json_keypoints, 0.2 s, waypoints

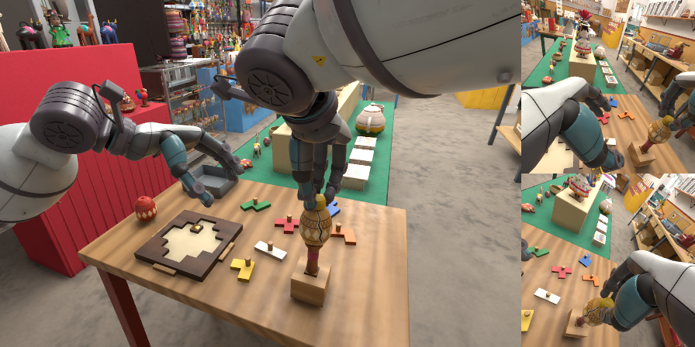R 656 -232 224, -1 -1 -100, 99 -17 0, 17, tips 22 38 153, 33 74 154, 8 76 154. L 625 -55 222, 9 -70 -71, -99 -12 0, 82, tips 21 -7 153, 33 -109 155, 9 -109 154. Base. Camera 275 -347 470, 77 45 -46, 48 -87 -4
{"right": {"points": [656.9, -230.1, 344.4, 637.9, -228.6, 224.5, 674.5, -234.9, 224.4], "thumb": [21.6, 37.6, 152.8], "index": [33.4, 74.4, 154.4], "middle": [8.2, 75.8, 153.7]}, "left": {"points": [614.9, 28.3, 307.3, 574.8, -61.5, 221.6, 676.2, -48.9, 221.9], "thumb": [21.4, -6.6, 153.4], "index": [33.4, -109.2, 154.7], "middle": [8.8, -109.2, 154.3]}, "base": [0.0, 0.0, 0.000]}

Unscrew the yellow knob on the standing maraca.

{"right": {"points": [655.8, -232.6, 341.6, 646.3, -237.5, 221.5, 666.4, -228.1, 221.6], "thumb": [22.4, 58.4, 146.6], "index": [31.7, 64.5, 150.3], "middle": [8.0, 66.2, 149.9]}, "left": {"points": [615.6, 28.4, 306.6, 575.2, -61.3, 220.7, 677.0, -48.7, 221.0], "thumb": [21.6, -6.3, 153.4], "index": [33.4, -109.4, 154.7], "middle": [8.8, -108.9, 153.9]}, "base": [-0.1, 0.0, 0.000]}
